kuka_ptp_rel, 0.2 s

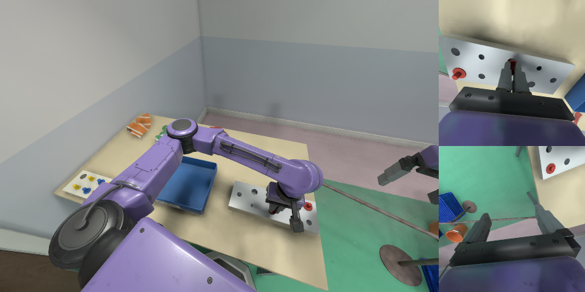R joints 152 47 33 97 -22 -101 59, 498 -312 1040, 0 0 -100, 0 100 0, 94. L joints 86 14 93 108 -56 -114 144, 365 -47 877, 0 0 -100, -22 98 0, 9. Torso joints 677. Base. Head 28 48. Camera 120 37 1391, 59 31 -74, 47 -88 0

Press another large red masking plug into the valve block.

L: PTP_REL {A1 -0.27, A2 0.06, A3 -0.28, A4 0.06, A5 -0.54, A6 0.36, A7 -0.18}
L: GRIP(0.2)
